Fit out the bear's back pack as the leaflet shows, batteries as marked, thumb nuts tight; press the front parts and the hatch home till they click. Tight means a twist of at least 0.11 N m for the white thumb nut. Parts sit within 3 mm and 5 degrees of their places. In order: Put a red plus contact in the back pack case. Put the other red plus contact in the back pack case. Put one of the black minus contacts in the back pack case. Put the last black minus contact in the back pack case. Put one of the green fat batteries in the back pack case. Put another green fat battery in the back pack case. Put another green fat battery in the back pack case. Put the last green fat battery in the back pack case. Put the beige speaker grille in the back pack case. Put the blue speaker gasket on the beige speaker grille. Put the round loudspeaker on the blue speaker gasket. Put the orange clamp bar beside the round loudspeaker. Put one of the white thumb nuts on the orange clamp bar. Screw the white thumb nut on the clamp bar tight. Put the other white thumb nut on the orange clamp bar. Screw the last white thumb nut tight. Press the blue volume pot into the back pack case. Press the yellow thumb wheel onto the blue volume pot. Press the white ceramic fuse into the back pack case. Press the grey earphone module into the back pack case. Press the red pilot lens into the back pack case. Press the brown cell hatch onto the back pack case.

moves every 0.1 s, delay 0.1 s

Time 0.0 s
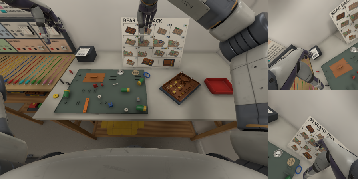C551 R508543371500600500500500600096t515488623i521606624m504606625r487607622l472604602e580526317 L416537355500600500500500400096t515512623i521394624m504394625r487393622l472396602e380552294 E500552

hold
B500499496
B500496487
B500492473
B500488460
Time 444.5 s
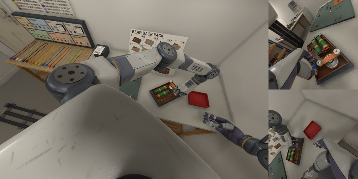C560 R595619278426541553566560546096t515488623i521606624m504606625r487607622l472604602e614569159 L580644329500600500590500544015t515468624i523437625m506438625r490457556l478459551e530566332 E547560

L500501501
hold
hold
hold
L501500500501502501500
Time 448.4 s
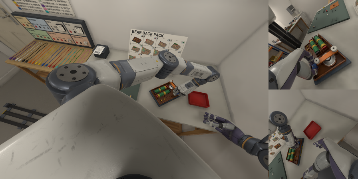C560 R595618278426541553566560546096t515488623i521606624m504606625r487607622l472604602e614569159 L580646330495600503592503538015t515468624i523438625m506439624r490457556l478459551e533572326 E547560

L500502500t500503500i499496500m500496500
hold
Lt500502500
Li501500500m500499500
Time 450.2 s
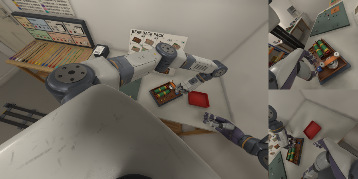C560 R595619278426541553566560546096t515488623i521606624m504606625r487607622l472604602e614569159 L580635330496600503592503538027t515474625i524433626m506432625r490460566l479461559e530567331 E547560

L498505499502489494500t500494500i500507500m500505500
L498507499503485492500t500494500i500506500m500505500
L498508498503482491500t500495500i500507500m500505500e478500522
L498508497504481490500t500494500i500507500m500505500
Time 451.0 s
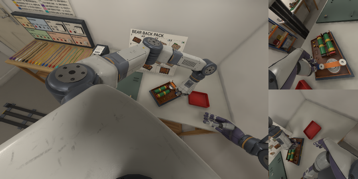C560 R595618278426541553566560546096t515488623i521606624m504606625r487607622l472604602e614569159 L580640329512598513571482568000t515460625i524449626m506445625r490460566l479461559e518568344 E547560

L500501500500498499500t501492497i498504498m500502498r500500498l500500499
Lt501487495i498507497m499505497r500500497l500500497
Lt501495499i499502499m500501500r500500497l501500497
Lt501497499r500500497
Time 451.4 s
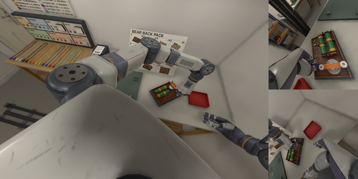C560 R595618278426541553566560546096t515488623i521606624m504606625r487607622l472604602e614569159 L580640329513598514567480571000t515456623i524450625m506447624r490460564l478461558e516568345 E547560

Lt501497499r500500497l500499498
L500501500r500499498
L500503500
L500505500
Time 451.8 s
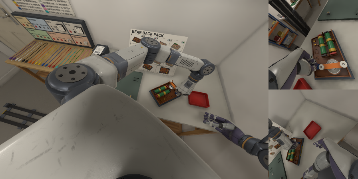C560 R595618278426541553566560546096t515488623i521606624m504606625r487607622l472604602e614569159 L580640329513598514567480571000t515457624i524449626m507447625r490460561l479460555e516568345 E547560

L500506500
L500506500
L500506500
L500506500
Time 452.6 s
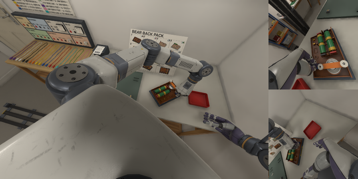C560 R595618278426541553566560546096t515488623i521606624m504606625r487607622l472604602e614569159 L580643329514598515567480571000t514456623i523452624m506448624r490459560l478460555e517570345 E547560

L498513500l500499498
L498515500t503489496i499502500m500504498r500499498
L498516500t503494498i501498502m500501499
L498515500t504494499m500501500r500500501l501501501
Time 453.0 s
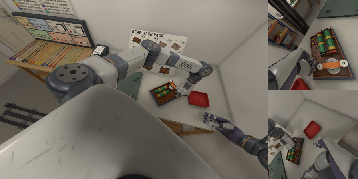C559 R595618278426541553566560546096t515488623i521606624m504606625r487607622l472604602e615569159 L581644329514598515567479571000t512456623i522458622m506448624r490458557l478458552e517571344 E547560

L498513500i501496502r500501502l501501502
L498510500
L498508500
L498505499r500500501l500501501
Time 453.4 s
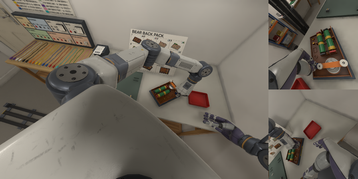C559 R595619278426541553566560546096t515488623i521606624m504606625r487607622l472604602e615569159 L581644329515598515567479571000t512457624i522458622m506448624r490458559l479459554e517571344 E547560

L498503499
L498501499r500500501
L497498499
L497496499
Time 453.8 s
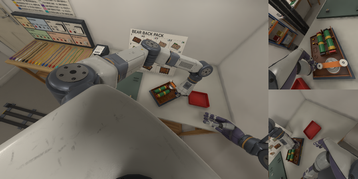C560 R595618278426541553566560546096t515488623i521606624m504606625r487607622l472604602e614569159 L580644329514598514567480571000t512457624i522457623m506448624r490458560l478460554e516570344 E547560

L498495499
L498495500i500498501
L499495500t502494498i500499500m500503499
Lt502493497i500501499m500504498r500500499l501499499
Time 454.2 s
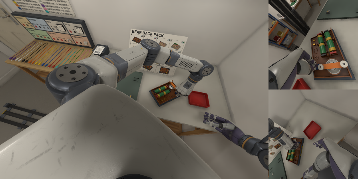C560 R595618278426541553566560546096t515488623i521606624m504606625r487607622l472604602e614569159 L580642329514598514567480571000t513455624i523454624m506447625r490458560l478460555e516570345 E547560

L501499500t503492497m500505498
Lt503491496i499502499m500505497r500499498l500499498
Lt503490496i499503499m500506497
Lt503489496r500500498
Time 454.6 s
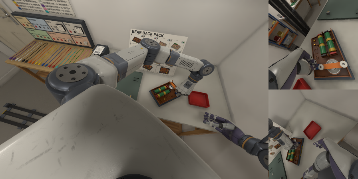C560 R595618278426541553566560546096t515488623i521606624m504606625r487607622l472604602e614569159 L580641329513598514567480571000t513454623i523453624m506446625r490458558l479459553e516569345 E547560

L500496500t503494498i499500500m500503498r499500500l500500501
L500489500t503506500i501491501m500496500r499500503e500491503
L500483500t502516501i503483502m499490500r500501504l501502505
L500480500t502517501i502485502m499490501r501503505l500501503
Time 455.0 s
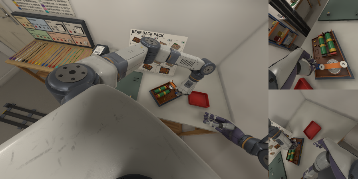C560 R595619278426541553566560546096t515488623i521606624m504606625r487607622l472604602e614569159 L580638329514598514567480571000t513456623i524448625m506444625r490458560l478459554e516568345 E547560

L500485500i500490501m500493501r500502504
Li499497499r500501503l500500502
Li499499499
Lt500500501m500501500r500500502
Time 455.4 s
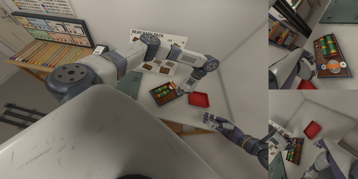C560 R595619278426541553566560546096t515488623i521606624m504606625r487607622l472604602e614569159 L580634329514598514567480571021t515471624i524436626m506435626r490460565l478460558e515565347 E547560

Lr500499501l501500501
hold
Ll500500501
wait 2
Li500499501
Lt500507501i499491502m500505497
Lt500521502i498476502m499518480
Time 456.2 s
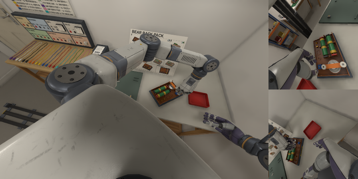C560 R595619278426541553566560546096t515488623i521606624m504606625r487607622l472604602e614569159 L580634329513598514567480571021t515471625i524434626m506436626r490460566l478460559e515565347 E547560

Lt500533500i496467499m499519463
Lt500532497i493471496m499513461
Lt500521496i494483496m500502473
Li496493498m501500487
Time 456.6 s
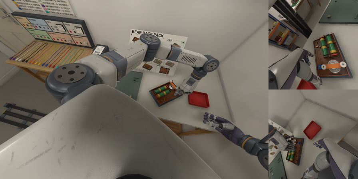C560 R595619278426541553566560546096t515488623i521606624m504606625r487607622l472604602e614569159 L580634329513598514567480571064t515506625i518398625m505457584r490460566l478460559e515565347 E547560

Lm501499494
hold
L497500500500499500500t500491501i499508501
L491500501500496500500t500488501i499512501
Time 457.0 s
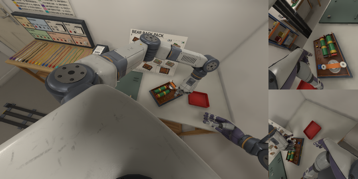C560 R595619278426541553566560546096t515488623i521606624m504606625r487607622l472604602e614569159 L580634329513598514567480571071t515512623i516396624m506456574r490460566l478460559e515565347 E547560

L482501503500491500500t500487500i500512500
L471502504499486501500t500489496i500507498
L460503506499481501500t500488489i500510487
L450503507498476501500t501488484i501512483e442501527
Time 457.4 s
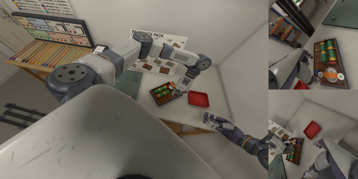C560 R595619278426541553566560546096t515488623i521606624m504606625r487607622l472604602e614569159 L571634330511598516556481581046t515494622i515411624m506456574r490460566l478460559e508566352 E547560

L442503508498472500500t501491487i501510486e432499526
L438503509498470500500t500494493i501508494e425498521
L437504509498470501500i500503498e422498514
L437504509497470501500t500498499i500501499e420494507
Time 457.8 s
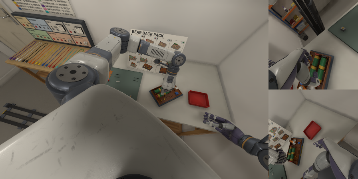C560 R595619278426541553566560546096t515488623i521606624m504606625r487607622l472604602e614569159 L547636333504598517520483596027t516482607i516426608m506456574r490460566l478460559e481566362 E547560

L436504510497469500500t500496499i500502499m500500499
L436504510498469500500t501498500i500501500m500501500
L435504510498469500500t500498500i500503500m500500499r500500499l501500499
L436504509498469499500t501500500i500501500m500500501r500500501l501501500
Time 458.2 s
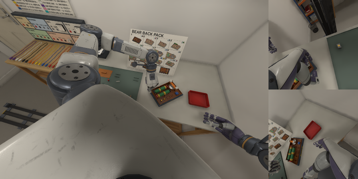C560 R595618278426541553566560546096t515488623i521606624m504606625r487607622l472604602e614569159 L521637337497599514477486596023t516479606i517427607m506457574r490460566l478460559e447563362 E547560

L436503510498469499500t500499500i500502500m501500500r500501500
L436503510498469499500i500499500m500500501r500500501l500500501
L436504510498470499500
L436504510498470499500
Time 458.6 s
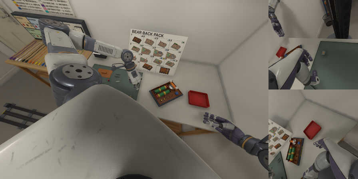C560 R595618278426541553566560546096t515488623i521606624m504606625r487607622l472604602e614569159 L494638341493599509438489577021t516478606i517428607m506456574r490460566l479461560e417552349 E547560

L436504510499470499500e456465455
L436504510499470499500
L436504509499469498500
L435504509499469499500
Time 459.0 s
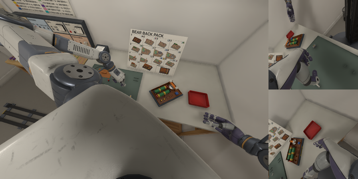C560 R595619278426541553566560546096t515488623i521606624m504606625r487607622l472604602e614569159 L468640345492600504411492544021t516478606i517428607m506456575r490460567l479461560e398538331 E547560

L435504510500470499500
L436504510500470498500
L435504510500469498500
L435504509500469498500
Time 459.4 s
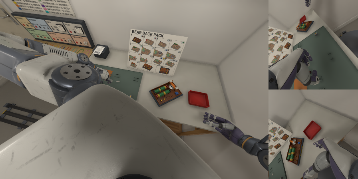C560 R595619278426541553566560546096t515488623i521606624m504606625r487607622l472604602e614569159 L441642348494600500400494501021t516478606i517428607m506456575r490460567l479461560e388532311 E547560

L435504509501470499500
L436504508501470499500
L435504509501469499500
L436503509501469499500e495516465
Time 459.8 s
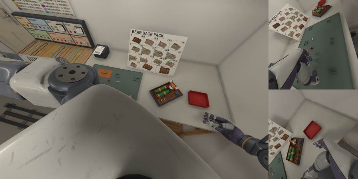C560 R595619278426541553566560546096t515488623i521606624m504606625r487607622l472604602e614569159 L414643352497600499409497459021t516478606i517428607m506456575r490460567l479461560e382535292 E547560

L438503509501471499500e497517471
L443503508501473499500
L452503507501477499500
Re500499500 L464502505501483500500e500512488
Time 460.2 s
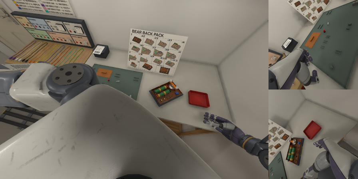C560 R595618278426541553566560546096t515488623i521606624m504606625r487607622l472604602e614569159 L390644355500600499433499426021t516478606i517428607m506456575r490460567l479461560e381541281 E547560

L476502503501489501500e500510489
L485501502501493501500
L491500501500496500500
L497500501500498500500
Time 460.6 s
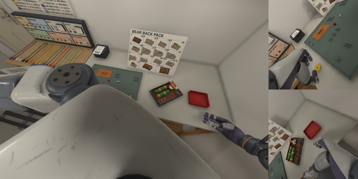C560 R595618278426541553566560546096t515488623i521606624m504606625r487607622l472604602e614569159 L380645356500600500445500417021t516478606i517428607m506456575r490460567l479461560e380546277 E547560

hold
hold
hold
hold
L500503500
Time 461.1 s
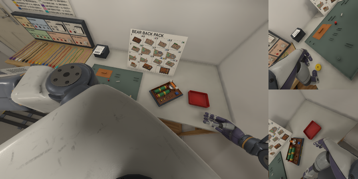C560 R595618278426541553566560546096t515488623i521606624m504606625r487607622l472604602e614569159 L380645357500600500446500416021t516478606i517428607m506456575r490460567l479461560e380546277 E547560

L500507501
L500512501
L501515501
L501517501
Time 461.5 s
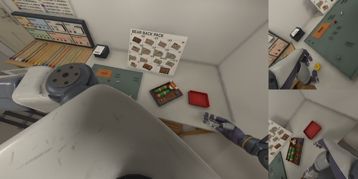C560 R595618278426541553566560546096t515488623i521606624m504606625r487607622l472604602e614569159 L380648357500600500445500416021t516478606i517428607m506456575r490460567l479461560e380548277 E547560

L500517501
L500514500
L500511500
L500507500
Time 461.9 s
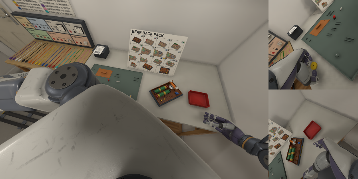C560 R595618278426541553566560546096t515488623i521606624m504606625r487607622l472604602e614569159 L380655357500600500446500416021t516478606i517428607m506456575r490460567l479461560e381554278 E547560

L500504500
hold
hold
Lt501495500i500504501
L500501500
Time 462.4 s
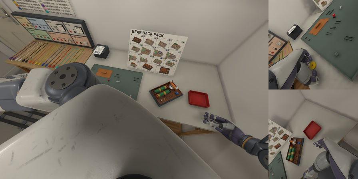C560 R595618278426541553566560546096t515488623i521606624m504606625r487607622l472604602e614569159 L380656357500600500446500416021t516478606i517428607m506456575r490460567l479461560e381556279 E547560

Li501505501
Li500505500
Lt500499500i500505500
Lt500498500i500505500
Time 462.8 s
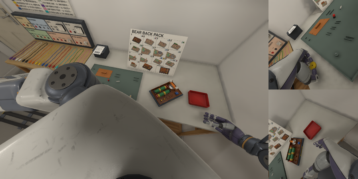C560 R595618278426541553566560546096t515488623i521606624m504606625r487607622l472604602e614569159 L380656357500600500446500416014t517473606i517434608m506456575r490460567l479461560e381556279 E547560

Lt500500499i500501499m500500499r500500499l500500499
Lt500497498i500503498m500500497r500500497l500500497
Lt501495498i501505498
Lm500500497r500500497l501499497
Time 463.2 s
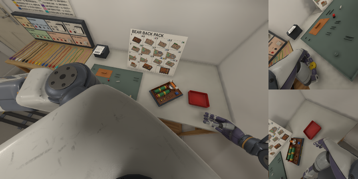C560 R595618278426541553566560546096t515488623i521606624m504606625r487607622l472604602e614569159 L380656357500600500446500416012t517473606i518435607m506456573r490460565l479461558e381556279 E547560

Lt501494498i501507498m500500497r500500497
Lm500500497r500500497l501499498
Li501508498m500500497r500500497l500500498
Lm500500497r500500497l500500498
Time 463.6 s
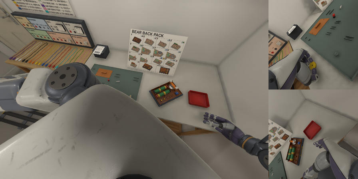C560 R595618278426541553566560546096t515488623i521606624m504606625r487607622l472604602e614569159 L380656357500600500446500416012t517472606i518435607m506456569r490460561l479460555e381556279 E547560

hold
L500500500m500500497r500499497l500499498
L500494500500501500500
L501486500500502500500
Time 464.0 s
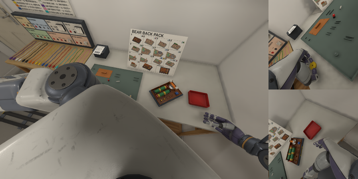C560 R595618278426541553566560546096t515488623i521606624m504606625r487607622l472604602e614569159 L380656357500600500445500416012t518472607i517435608m506456565r490459558l479459552e381556279 E547560

L506476499500505500500t500493497m500499498r499499499l500499499e498479500
L516470497500509500500
L534474495500517500500
L550483493500523500500r500498499
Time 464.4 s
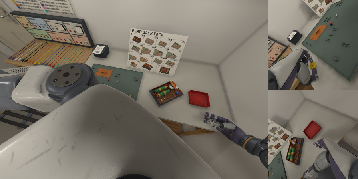C560 R595617278426541553566560546096t515488623i521606624m504606625r487607622l472604602e614569159 L385645356499600500437500422012t518472607i517435608m506455563r490458557l478458551e380547278 E547560

L560492492499528499500
L564496491499530499500e500491518
L565497492500531500500e501491526
L565498491500531500500e502491530
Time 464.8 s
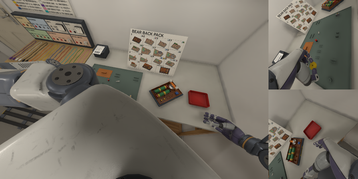C560 R595619278426541553566560546096t515488623i521606624m504606625r487607622l472604602e614570159 L409643353500600500412500452012t518472607i517435608m506455563r490457556l478458551e380543281 E547560

L565498490500531499500e504496534
L565496491500531499500
L565497491499531500500
L565497491499531500500
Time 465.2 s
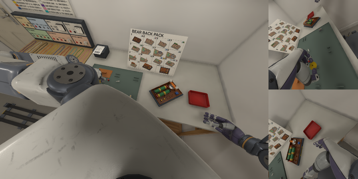C560 R595618278426541553566560546096t515488623i521606624m504606625r487607622l472604602e614569159 L436641349500600501400500495012t518472607i517435608m506455563r490457556l478458551e382539295 E547560

L566497491499531499500
L565497491500530499500
L565497491500530500500
L564497490500531500500
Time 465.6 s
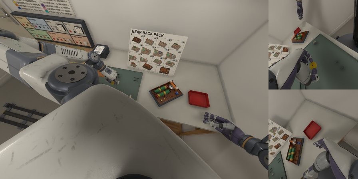C560 R595618278426541553566560546096t515488623i521606624m504606625r487607622l472604602e614569159 L463640345500600500408500538012t518472607i517435608m506455563r490457556l478458551e389541317 E547560

L565497491500531500500
L566497491500531499500
L566497491500531499500
L565496491500530500500
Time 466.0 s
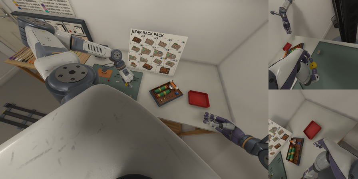C560 R595618278426541553566560546096t515488623i521606624m504606625r487607622l472604602e614569159 L490639342500600500433500575012t518472607i517435608m506455563r490457556l478458551e406548341 E547560

L565496491500530500500e575513544
L565497490500531500500e582511537
L565497491500531500500e585510528
L566497490500531500500e588509519
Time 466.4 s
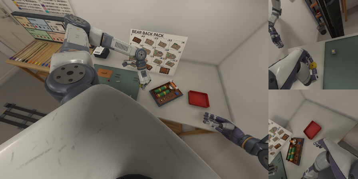C560 R595619278426541553566560546096t515488623i521606624m504606625r487607622l472604602e614569159 L516638338500600500472500596012t518472607i517435608m506455563r490457556l478458551e436554360 E547560

L565497490500530500500e588508509
L566497490500531499500e591509499
L566497490500531499500e588507490
L565497490500531500500e589506480
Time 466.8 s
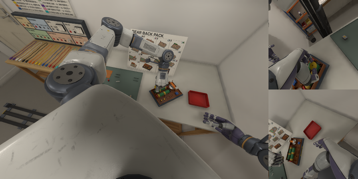C560 R595619278426541553566560546096t515488623i521606624m504606625r487607622l472604602e614570159 L543637334500600499515501599012t518472607i517435608m506455563r490457556l478458551e472558364 E547560

L566497490501531500500e587505470
L564498490501530500500e582506460
L558504491501526500500e574510453
L548511492500520500500e562514450
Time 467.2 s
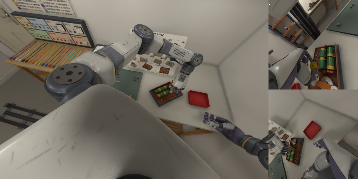C560 R595618278426541553566560546096t515488623i521606624m504606625r487607622l472604602e614569159 L569636331500600499555501583012t518472607i517435608m506455563r490457556l478458551e507560353 E547560

L529518496501513499500e541514462
L512522499501508499500
L502518501501504499500
L499512501
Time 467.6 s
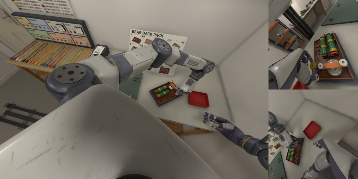C560 R595619278426541553566560546096t515488623i521606624m504606625r487607622l472604602e614569159 L580643329500600499569501573012t518472607i517435608m506455563r490457556l478458551e526566337 E547560

L500505501501501500500
hold
L500501500
hold
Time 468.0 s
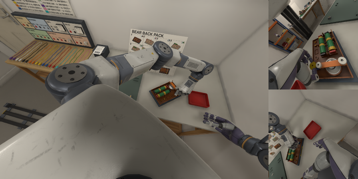C560 R595619278426541553566560546096t515488623i521606624m504606625r487607622l472604602e614569159 L580645329500600500570500572012t518472607i517435608m506455563r490457556l478458551e527568335 E547560

hold
L500500500
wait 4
L500501500501500500500
L501503500503500500500
